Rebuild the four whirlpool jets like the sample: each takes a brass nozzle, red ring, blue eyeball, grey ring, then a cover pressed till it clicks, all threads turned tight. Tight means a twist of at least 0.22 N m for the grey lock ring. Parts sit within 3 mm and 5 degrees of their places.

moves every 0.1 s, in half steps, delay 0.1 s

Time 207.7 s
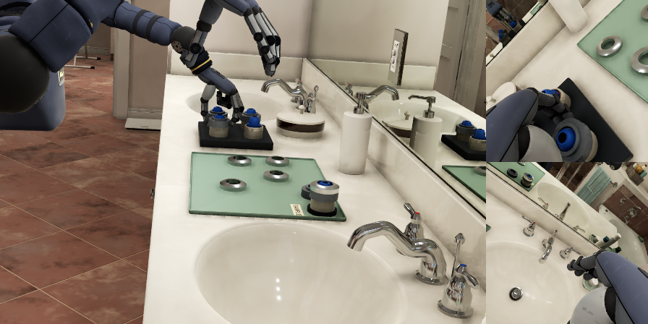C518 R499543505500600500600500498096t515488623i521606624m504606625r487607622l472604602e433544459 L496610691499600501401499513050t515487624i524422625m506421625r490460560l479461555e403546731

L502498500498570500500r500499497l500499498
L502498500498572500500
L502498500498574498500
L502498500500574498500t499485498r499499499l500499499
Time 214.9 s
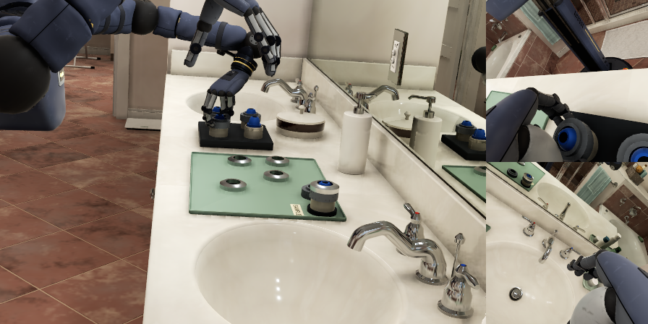C518 R499543505500600500600500498096t515488623i521606624m504606625r487607622l472604602e433544459 L496611692501600499568500574050t517486624i524422625m506421625r490457556l478458551e439550716

Lt499491499i500504500m500504499
Lt501499500i500501500m500501500
L500498498502478502500t501501500i500499500m500499500e491492507
L500500498502434502500t500503500i500497500m500497500
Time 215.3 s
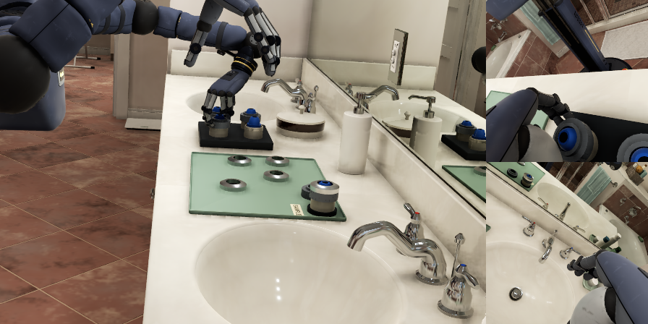C518 R499543505500600500600500498096t515488623i521606624m504606625r487607622l472604602e433544459 L496610692500600500567500575052t517488625i524421625m506421625r490457556l478458551e439550716

L500500500500398500500t500503500i500497500m500496500
L498500502500384500500e402496553
L498498502500380500500
L498498500500380500500t499500500i499499500r500501504l500501503
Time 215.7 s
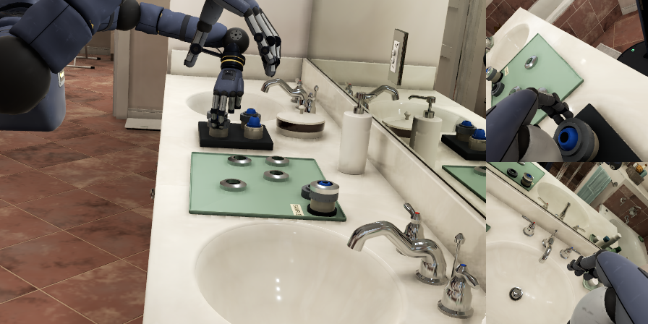C518 R499543505500600500600500498096t515488623i521606624m504606625r487607622l472604602e433545459 L496611692499600501499499600058t517491625i524418625m506417625r490457556l478458551e426549724

L500498500500388498500t499499500e407490529
L500500500498404498500r500502507l501502506
L500500500498418498500t499499500l500501504
L500500500500424498500r500500503l500500502
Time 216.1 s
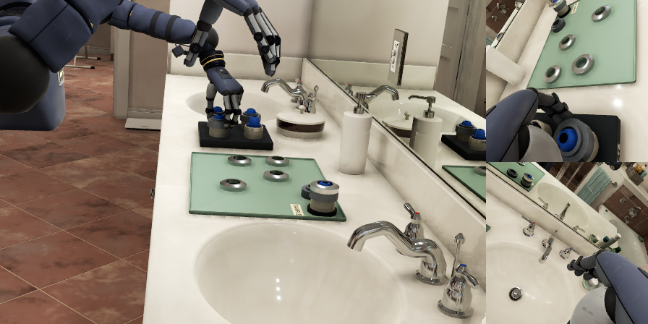C518 R499543505500600500600500498096t515488623i521606624m504606625r487607622l472604602e433544459 L496610692499600500430499571058t516490625i523417625m506417625r490459561l479460555e408548730

L500500500500426500500r500500502l500500502
L500500500500428500500r500500502
L500500500500428500500
L500498500500424500500r500500502l500500502
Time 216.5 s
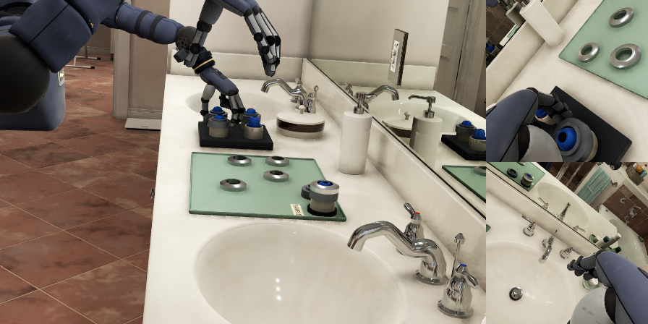C518 R499543505500600500600500498096t515488623i521606624m504606625r487607622l472604602e433544459 L496611692499600500403499525058t515490625i523417625m506417625r490459564l478461558e402547731

L502498500500422500500r500501501
L502500500500418500500l501500501
L502500502500406500500e565498485
L502500502502392500500
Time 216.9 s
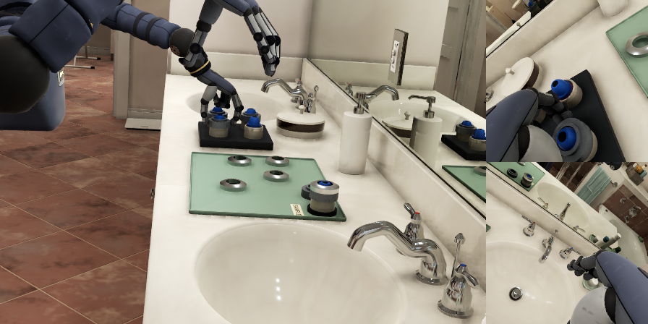C518 R499543505500600500600500498096t515488623i521606624m504606625r487607622l472604602e433544459 L496610692499600499406499466058t515490625i523417625m506417625r490460566l479461559e406548730

L502500502502386500500e603498468
L500502500502382500500
L500500500502382500500e601506454
L498500500500390502500e589500454
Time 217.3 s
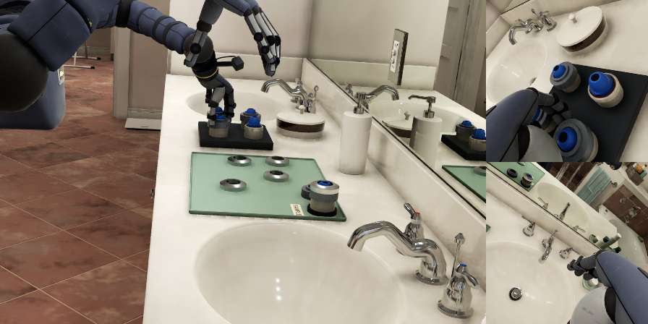C518 R499543505500600500600500498096t515488623i521606624m504606625r487607622l472604602e432544459 L496610692501600500463500407058t515490625i523417625m506417625r490460566l479461559e425548724

L498498500500430502500
hold
L498502502500494502500
hold
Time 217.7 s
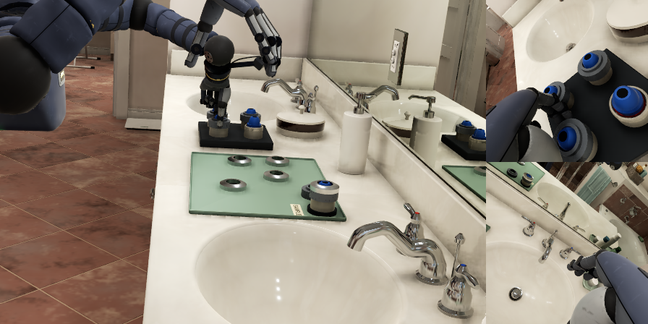C518 R499543505500600500600500498096t515488623i521606624m504606625r487607622l472604602e433544459 L496610692501600500503500400058t515490625i523417625m506417625r490460566l479461559e437548718

hold
L500500498t500496500i500504500m500504500
L500500498500510500500t500495500i500505500m500505500
L500500500500550500500m500505500
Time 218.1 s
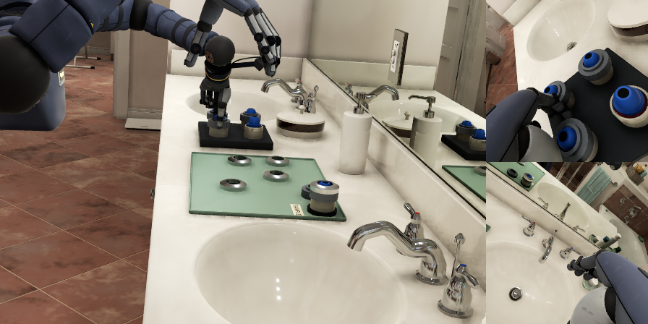C518 R499543505500600500600500498096t515488623i521606624m504606625r487607622l472604602e433544459 L496610692500600500503500400055t515488625i523419625m506418625r490460566l479461559e437548718

L500500502500592500500t500499500i501500500m500501500e434484539
L498498500500612500500t500494499i500502500m500502499
L498500500500616500500t500488499i500505500m500504499r500500497l500500497
L500500500498616500500t499485498i499507499m500507498
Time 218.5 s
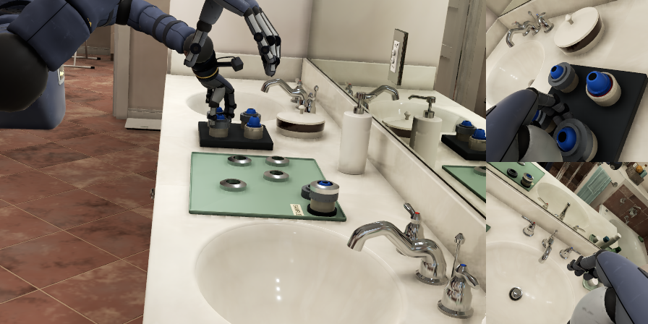C518 R499543505500600500600500498096t515488623i521606624m504606625r487607622l472604602e432544459 L496610692499600500441500419052t516487624i524420625m506420625r490460566l479461559e426546724

Re500502500 L500500500498614500500r500500497e401496529
L500500502498602498500t499485498i499508499m500508499r500500497l501500498
L500498502498586498500r500500497l501499498
L500500502498578500500l501499498
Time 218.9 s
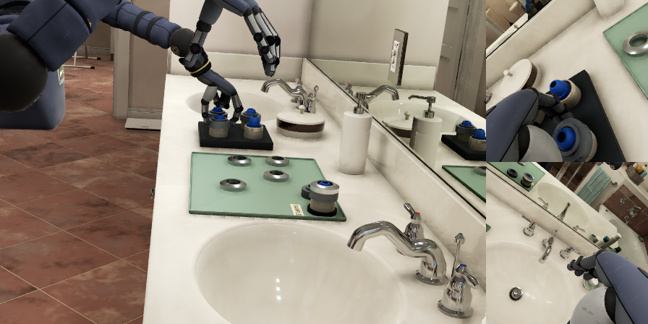C518 R499543505500600500600500498096t515488623i521606624m504606625r487607622l472604602e432544459 L496611691499600500401499485050t516486624i524421625m506421625r490460562l479460556e406546730

L502500502498576500500t499485498r500500497l500500498
Re500502500 L502500502498572498500e496494501
L502500502498568498500r500499497l500500498
L502498500500570500500
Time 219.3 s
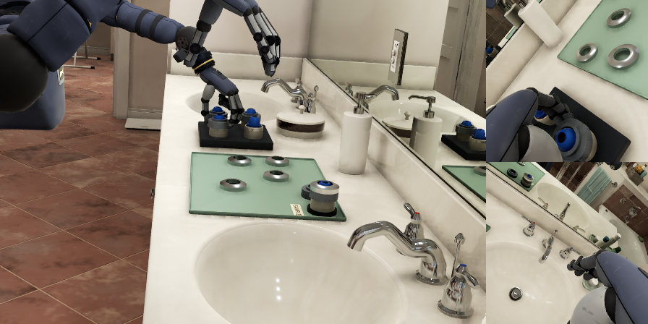C518 R499543505500600500600500498096t515488623i521606624m504606625r487607622l472604602e432544459 L496611691500600500408499538050t516486624i524422625m506421625r491460559l479460553e402545731

L502498500500574500500
L502500500498576500500i500507499r499499499l500499499
L502500500498584500500
L502500500498600502500
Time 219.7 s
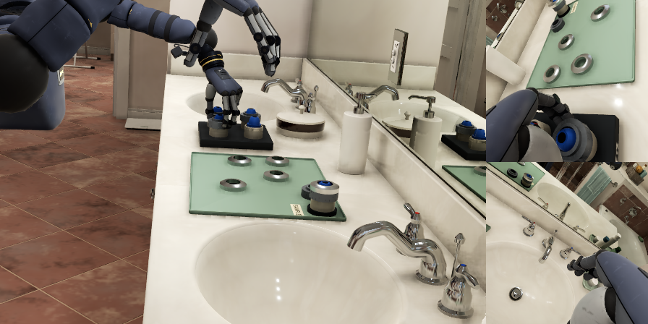C518 R499543505500600500600500498096t515488623i521606624m504606625r487607622l472604602e432544459 L496611692500600501441499581050t516486624i524422625m506421625r490459557l479459552e407546730

L502500500498614502500t498485498r500498499l500499499
L502500498498618500500
L502500498500618500500
L502500498500618502500e599500445
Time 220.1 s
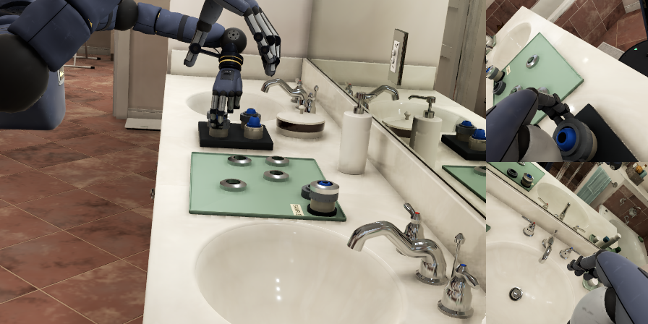C518 R499543505500600500600500498096t515488623i521606624m504606625r487607622l472604602e432544459 L495611692501600500519500598050t516486624i524422625m506421625r490457556l478458551e425550725

L502498498500598502500
L503498496500552502500
hold
hold
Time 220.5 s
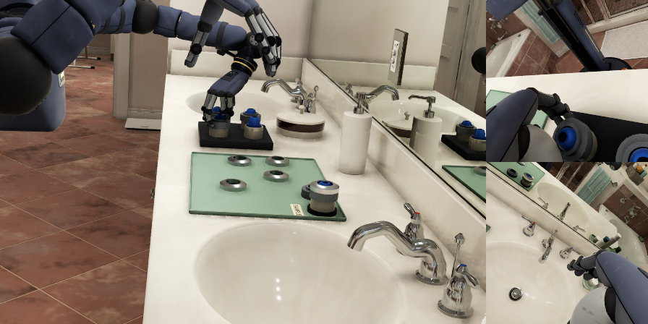C518 R499543505500600500600500498096t515488623i521606624m504606625r487607622l472604602e433545459 L496611692500600500568500573050t516486624i524422625m506421625r490457556l478458551e439550716

hold
Lt499492499i499504500m500504499
L501498496500492502500t500499500i500501500m500501500
L501498496500452500500t500501500i500499500m500499500
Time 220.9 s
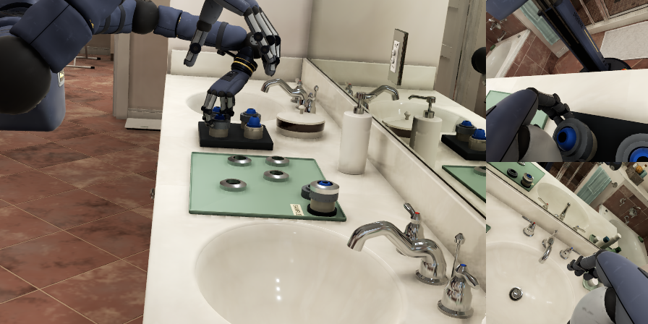C518 R499543505500600500600500498096t515488623i521606624m504606625r487607622l472604602e433545459 L496611692500600500567500574051t516487624i524421625m507421625r490457556l478458551e440550716

L503500496500408500500t500502500i500497500m500497500e434498541
L500500500500386500500t500502500i500496500m500496500
L498498502500382500500
L498498502498382500500t501501500e399492543
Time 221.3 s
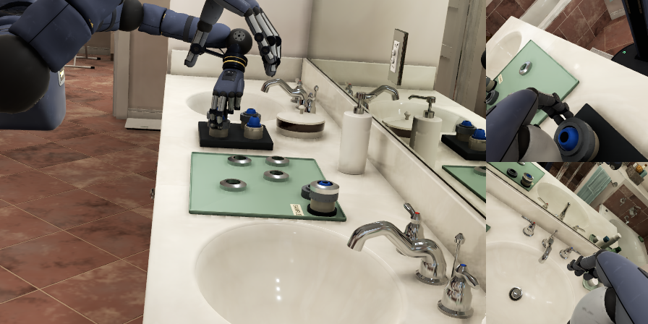C518 R499543505500600500600500498096t515488623i521606624m504606625r487607622l472604602e432544459 L496611691500600501508499600057t515490624i525418625m507417626r490457556l478458551e428550723

L500498500498384500500r500501502l500501501
L500498498498396498500l500500503
L500498498500412498500t500499500i499500500r500502506l500501504
L500498500500420500500r500501504l501503504
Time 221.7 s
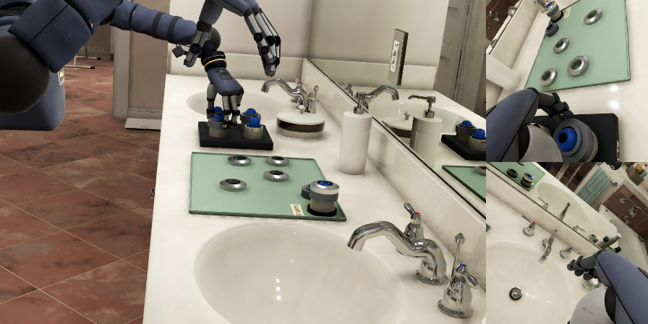C518 R499543505500600500600500498096t515488623i521606624m504606625r487607622l472604602e433544459 L496611691500600500434499575059t516490624i525417625m507417626r490458558l478458553e409548730

L502498500498426500500t499499500l501502505
L500500500500428500500r500500502l500500503e480490501
L500500500500430500500r500500502l500500503
L500500500500428500500r500500502
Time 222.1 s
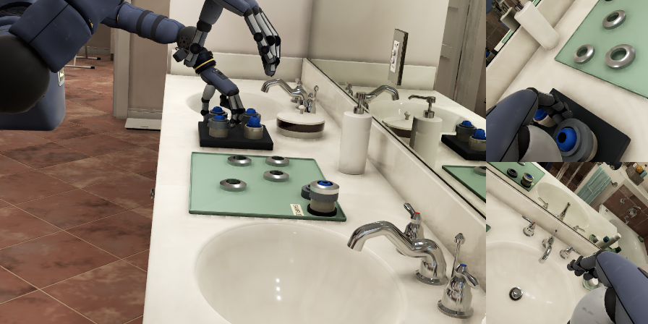C518 R499543505500600500600500498096t515488623i521606624m504606625r487607622l472604602e433544459 L496611692499600500405499530058t515490624i524417625m507417626r490459562l478460558e402547731

L500500502500424500500r500500502
L502500502500422498500r500500502
L502500502502412500500r500500502
L502500500502398500500
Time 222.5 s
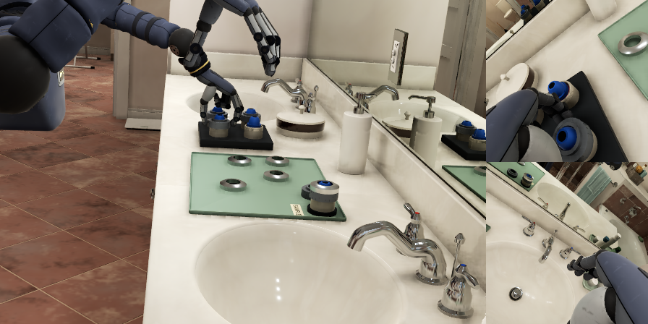C518 R499543505500600500600500498096t515488623i521606624m504606625r487607622l472604602e433544459 L496611692500600500403500475058t515490624i524417625m507417626r490459565l478461559e405547731

L502500500500388500500e595502473
L502500500500384500500r500501501
L500500500502382502500e607504454
L498500500502382502500
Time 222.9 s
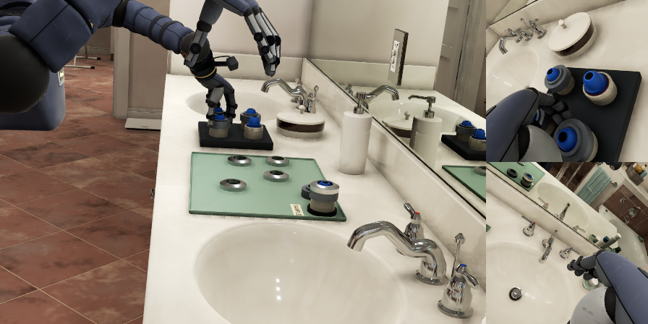C518 R499543505500600500600500498096t515488623i521606624m504606625r487607622l472604602e433544459 L496611692501600499453500412058t515490624i524417625m507417626r490460566l478461559e423548726

L500500500502408502500e572498460
L498502498500454502500
hold
hold
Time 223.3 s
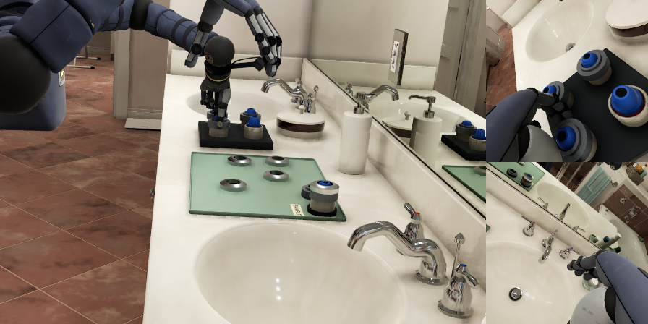C518 R500543505500600500600500498096t515488623i521606624m504606625r487607622l472604602e433544459 L496611692500600500504500400058t515490624i524417625m507417626r490460566l478461559e437548718

hold
hold
L502500500t500496500i500504500m500504500
L500500500500508500500t500495500i500505500m500505500
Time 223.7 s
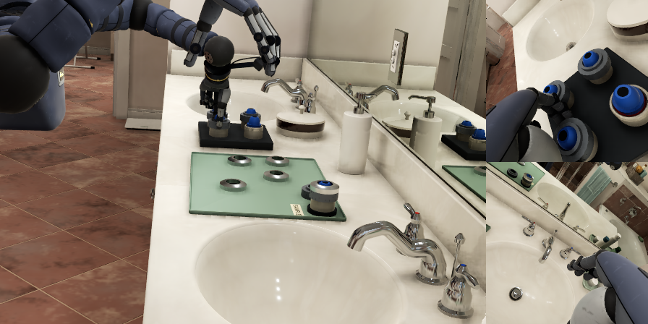C518 R499543505500600500600500498096t515488623i521606624m504606625r487607622l472604602e433544459 L496611692500600500504500400058t515490624i524417625m507417626r490460566l478461559e437548718

L500500502500544500500t500495500i500505500m500505500
L500500502500582500500t500499500i500501500m500501500
L500498500500602500500t500493500i500503500m500502499r500499499e422488542
L500500500500606500500t501487499i500505500m500505499r500500497l501500497
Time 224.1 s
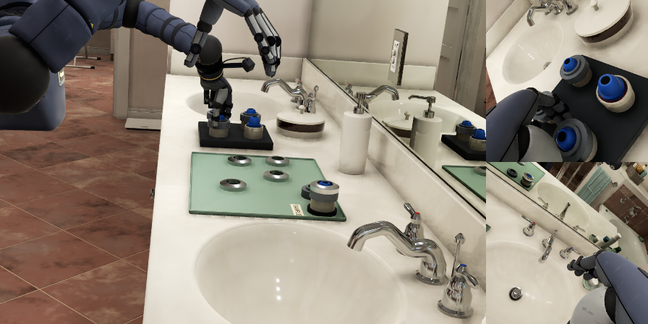C518 R499543505500600500600500498096t515488623i521606624m504606625r487607622l472604602e433544459 L496611692500600500463500407053t515488625i524420625m506420626r490460566l478461559e431547722

L500500500500606500500t500484498i499507499m500506498
L500500500498606500500r500500497
L500500500498600498500t500484498i499508499m500507499r500500497l501499498e417496519
L500500500498592498500r500500497l501499498
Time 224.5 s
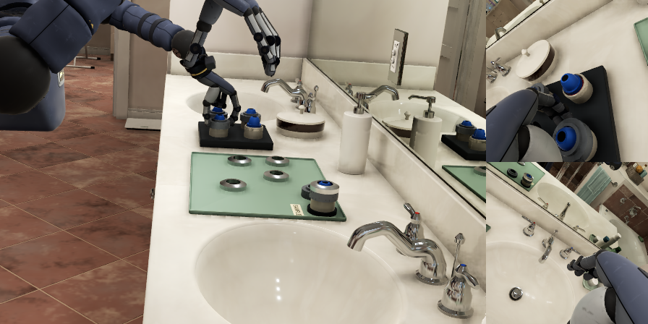C518 R499543505500600500600500498096t515488623i521606624m504606625r487607622l472604602e433544459 L496611692499600500408499460051t515486625i523421625m506421625r490460563l479461556e412547729

L502500500498584500500t500485498r500500497l500500498
L502500500498576500500r500500497l500500498e475494503
L502500500498572500500
L500500500500570500500r500499497l500499498
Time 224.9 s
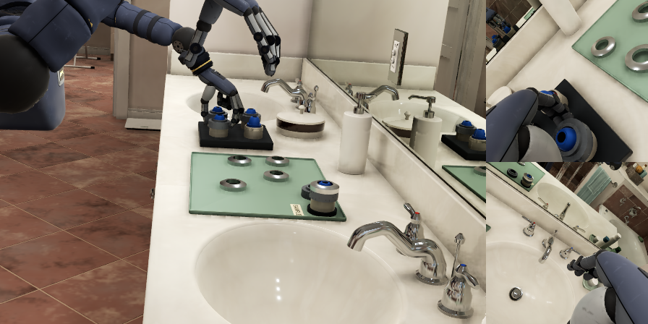C518 R499543505500600500600500498096t515488623i521606624m504606625r487607622l472604602e433544459 L496611692499600500402499519051t515487625i523421625m506421625r491460559l479460554e402546731

L500500500500570500500
L502500500500570500500
L502500500500576498500r499499499l500499499
Re500502500 L500500500498584500500e546522490
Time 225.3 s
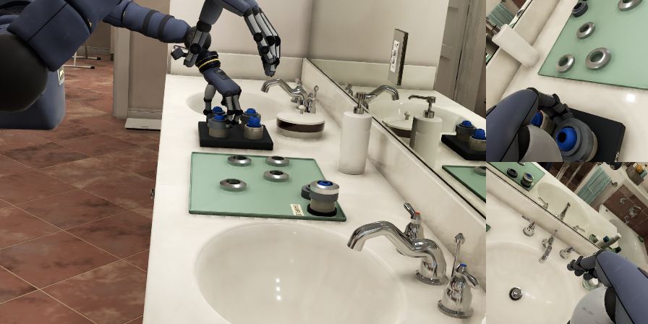C518 R499543505500600500600500498096t515488623i521606624m504606625r487607622l472604602e432544459 L496611692499600501424499565051t516487625i524421625m506421625r491459557l479459552e405546731

L500500500498592500500
L500500498500600500500t499484498r500499499
L500500498500606500500
L500500498500608502500e594502461
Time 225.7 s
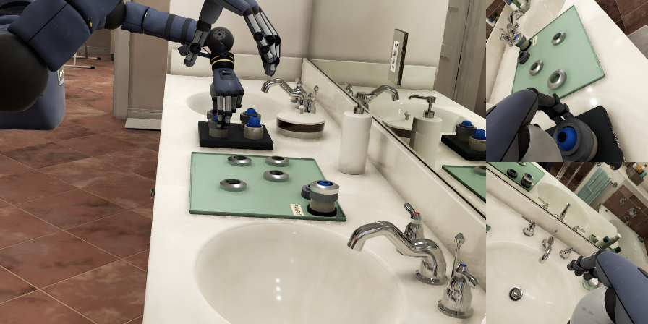C518 R499543505500600500600500498096t515488623i521606624m504606625r487607622l472604602e432544459 L496611692500600500483500599051t516487625i524421625m506421625r490458556l478458551e416550728

L500498498500596502500
L500498498502556502500
L500498498502520500500
Lt497484497r500499500
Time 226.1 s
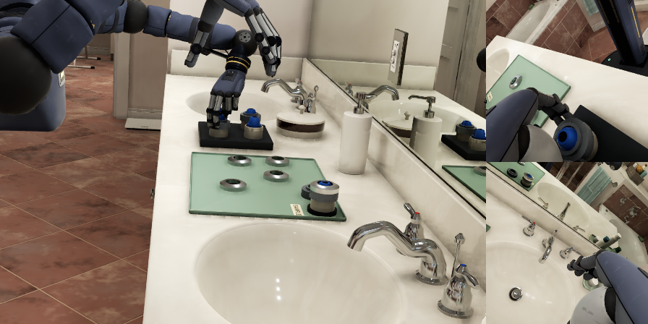C518 R499543505500600500600500498096t515488623i521606624m504606625r487607622l472604602e433545459 L496611692500600500536500593051t516487625i524421625m507421625r490458556l478458551e432551721

hold
Lt498490499i500505500m500504499
Lt501498500i500501500m500501500r500501500
L500498498500486500500t501501500i500499500m500499500
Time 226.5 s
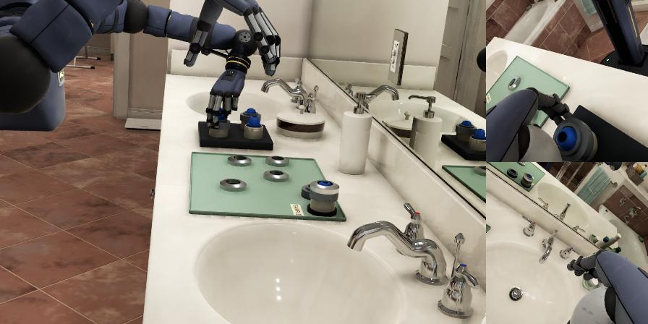C518 R499543505500600500600500498096t515488623i521606624m504606625r487607622l472604602e433544459 L496611692500600500537500593051t515487624i524421626m507421625r490457556l478458551e432551721

L500500498500442500500t501502500i500497500m500497500
L500500500502402502500t500502500i500496500m500496500
L496500501500386502500t501501500e401488541
L496500501500388500500
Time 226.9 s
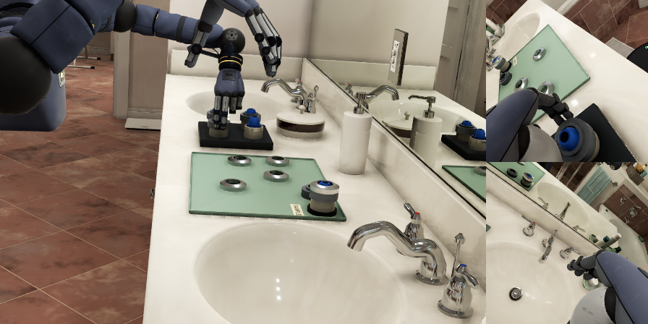C518 R499543505500600500600500498096t515488623i521606624m504606625r487607622l472604602e433544459 L496611691499600501488499599058t516490624i524418626m507418626r490458556l478458551e423551725

L498498500500398498500m500499500r500500501l500500501
L500500498500410498500t499500500r500500503l500501501
L500500500500418500500r500501503l500502505
L500500500500424500500r500501507l500501503
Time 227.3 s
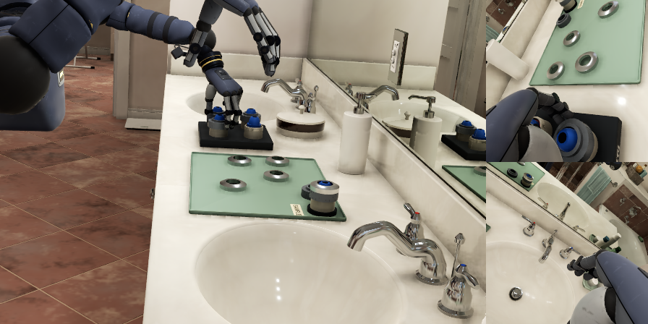C518 R499543505500600500600500498096t515488623i521606624m504606625r487607622l472604602e433544459 L496611692500600501425499567059t516491624i524417626m507417626r490458558l478459552e406548730

L500500500500428500500
L500500500500428500500l500500502
L500500500500426500500t500499500r500500502
L502500500500426500500r500500502
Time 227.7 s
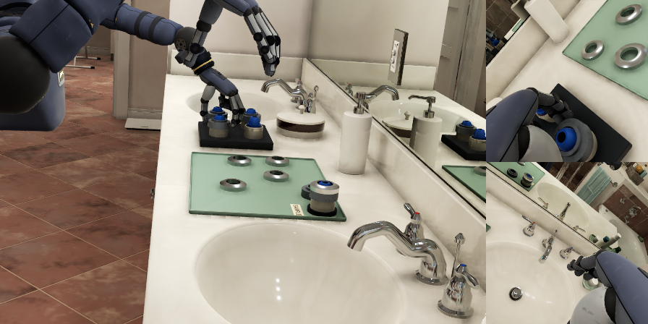C518 R499543505500600500600500498096t515488623i521606624m504606625r487607622l472604602e433544459 L496611692499600500402499519059t515490624i524417626m507417626r490459564l478460556e402548731

L502500500500422498500l501500502
L502500502500410500500e549498493
L502498502500400500500
L502498500502392500500l500500501
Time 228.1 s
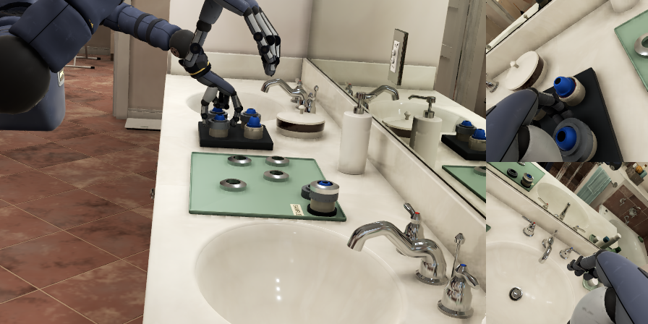C518 R499543505500600500600500498096t515488623i521606624m504606625r487607622l472604602e433544459 L496611692499600499409499458058t516490624i524417626m507417626r490459566l479460558e408548730

L500500500502386500500e604504464
L500502502502382502500
L500500502502384502500l500501501
L498500498502420502500e564508464
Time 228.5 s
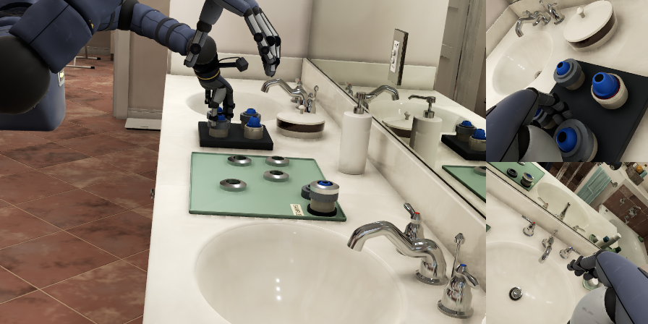C518 R499543505500600500600500498096t515488623i521606624m504606625r487607622l472604602e433544459 L496611692500600500471500404058t515490624i524417626m507417626r490459566l478460559e427549723

hold
L498500502500494502500
hold
hold
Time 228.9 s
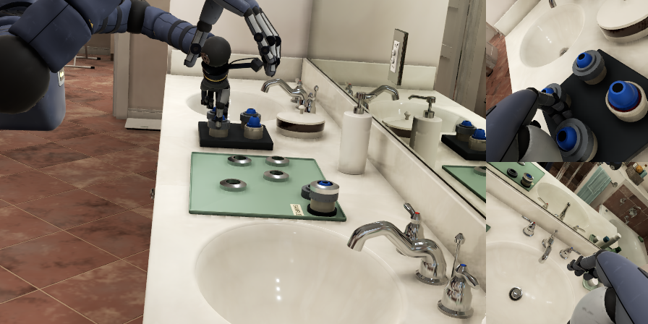C518 R499543505500600500600500498096t515488623i521606624m504606625r487607622l472604602e433544459 L496611692500600500495500400058t515490624i524417626m507417626r490459566l478461560e435550719

L500500498500500500500
Lt500495500i500505500m500505500
L500500500
L500500502500506500500t500495500i500505500m500505500
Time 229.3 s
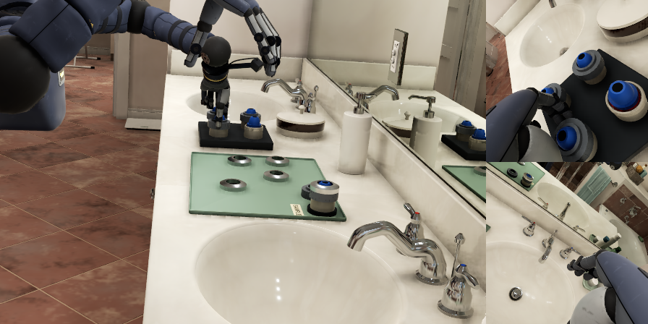C518 R499543505500600500600500498096t515488623i521606624m504606625r487607622l472604602e433544459 L496611692500600500495500400054t515488624i524419626m507419626r490459566l478461560e435550719

L500500500500520500500t500498500i499501500m500501500
L500500500500532500500t500487498i499506499m500506498r500500498l501500498
L500500500500536500500t501476496i499510498m499511497r500500497
L500500500500538500500t501471494i499513498m499513496l501499497
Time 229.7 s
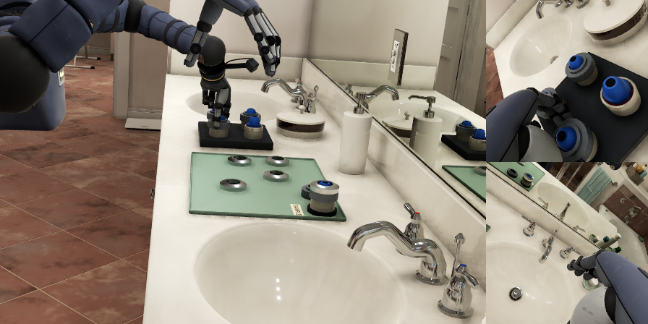C518 R499543505500600500600500498096t515488623i521606624m504606625r487607622l472604602e433544459 L496611692500600500478500402051t516487624i524421625m506421625r490459565l479461559e433550720

L500498500498538500500r500500497
L500498502498538500500t501472494i499514498m500514497r500500497l501500497
L500498502500536500500l500500498
L500498500500536498500r500500497l500500498e470490514
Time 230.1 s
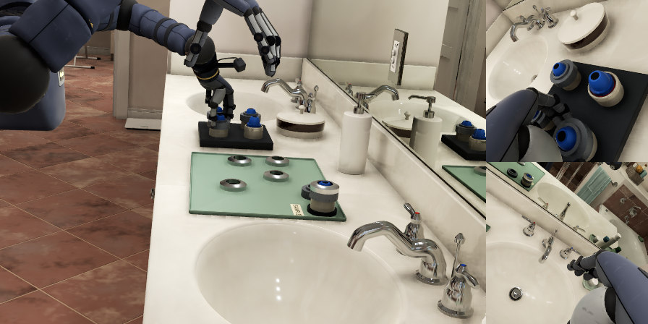C518 R499543505500600500600500498096t515488623i521606624m504606625r487607622l472604602e433544459 L496611692499600500452499412049t516486624i524422625m505422625r490460561l479461555e426550724

L500500500500538498500l500500498
L500498500500538500500t501471494r499500497l500499498
L500498500500536500500
L502500500500536500500
